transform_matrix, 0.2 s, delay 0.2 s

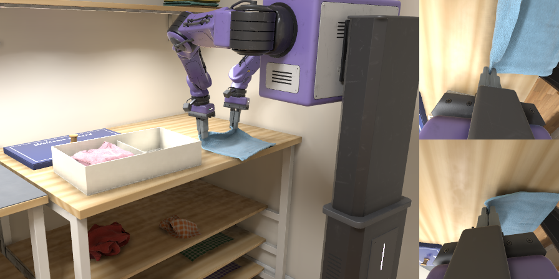R 625 -170 59, -3 15 -99, -85 -53 -6, 6. L 580 16 58, 2 -11 -99, -98 -19 0, 5. Base. Camera -631 872 455, 78 -57 -27, -59 -81 1
right matrix: 0.530 -0.847 -0.029 0.625 -0.836 -0.528 0.149 -0.170 -0.141 -0.055 -0.988 0.059; gripper: 0.006
left matrix: 0.190 -0.982 0.019 0.580 -0.975 -0.191 -0.110 0.016 0.112 0.002 -0.994 0.058; gripper: 0.005
base: 0.000 0.000 0.000

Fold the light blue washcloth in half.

right matrix: 0.600 -0.800 -0.018 0.615 -0.794 -0.598 0.105 -0.173 -0.095 -0.049 -0.994 0.081; gripper: 0.005
left matrix: 0.246 -0.969 0.015 0.544 -0.967 -0.247 -0.066 0.005 0.067 0.002 -0.998 0.081; gripper: 0.000
